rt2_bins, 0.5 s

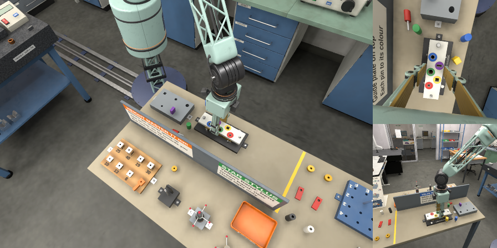R 217 -861 66, 0 0 -100, 77 64 0, 63. Base. Camera -1 -1300 930, 8 49 -87, 96 -27 -6

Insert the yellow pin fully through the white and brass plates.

0 128 128 135 128 128 128 162 128 128 128
